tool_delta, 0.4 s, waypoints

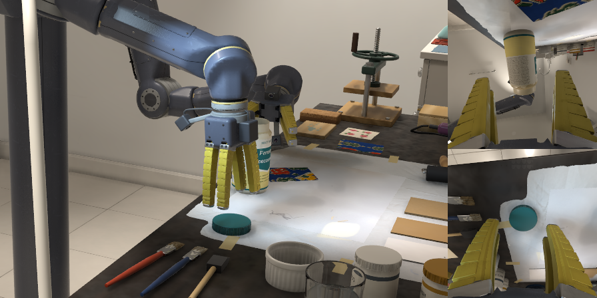R 38 455 1217, 8 100 -5, 53 0 85, 84. L 98 410 1494, -26 25 -93, 96 0 -27, 109. Camera 515, 1 29 96, 100 -5 0

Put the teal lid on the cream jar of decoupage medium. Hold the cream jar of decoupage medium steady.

R504501549500500500499 L501499571500501499500
